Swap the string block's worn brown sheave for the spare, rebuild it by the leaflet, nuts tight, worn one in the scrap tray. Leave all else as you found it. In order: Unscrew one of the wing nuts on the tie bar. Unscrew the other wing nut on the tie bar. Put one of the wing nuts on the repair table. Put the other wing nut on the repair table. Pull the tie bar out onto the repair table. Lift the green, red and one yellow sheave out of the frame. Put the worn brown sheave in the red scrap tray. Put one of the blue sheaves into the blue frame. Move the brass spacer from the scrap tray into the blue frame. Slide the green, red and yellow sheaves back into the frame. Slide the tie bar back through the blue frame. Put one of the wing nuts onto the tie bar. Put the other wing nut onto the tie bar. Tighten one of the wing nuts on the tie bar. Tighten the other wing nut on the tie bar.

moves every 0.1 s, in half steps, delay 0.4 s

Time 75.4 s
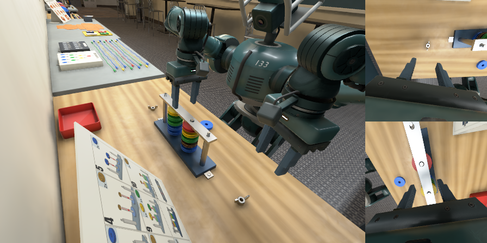C537 R507565361500600499415499447056e498519435 L551565307500600500469500595050e625522310

L500500500
hold
hold
R500518500
R500536500
R500546500501500497500
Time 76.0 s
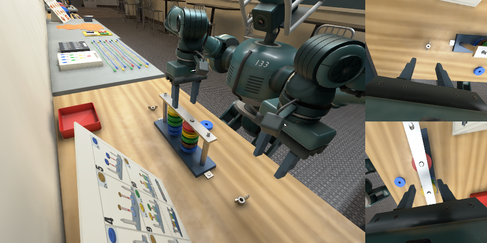C537 R507565361500600499415499447056e497519436 L551566307500600500462500592050e625523309

R502542499
R503526501502500499500
R501510502
hold
hold
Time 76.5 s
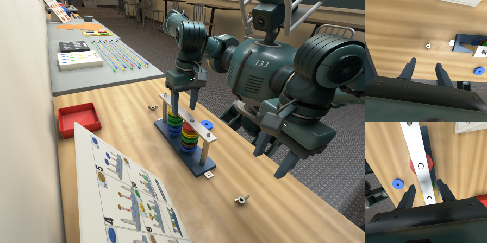C537 R507572361501600499415500447056e496522436 L551567307500600500462500593050e625523309

R500500500500500500460 L500500500500500500526
R500500500500500500460
R500500500500500500460
R500498500500500500460
hold
